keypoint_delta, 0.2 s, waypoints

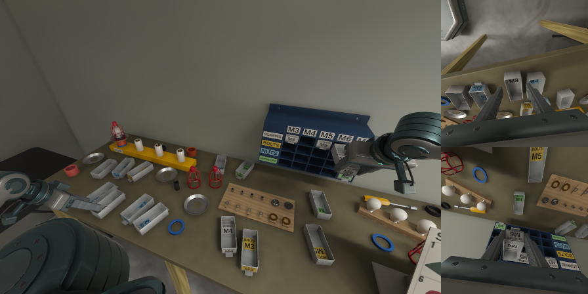R 411 374 426, 16 81 56, -96 0 27, 51. L -495 557 434, 22 86 45, -90 1 43, 64. Base. Head 38 34. Camera 629, 0 56 83, 100 0 0

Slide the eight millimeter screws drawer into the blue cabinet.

R501501502490500502511500496 L501513498498499502498500502 B500500500
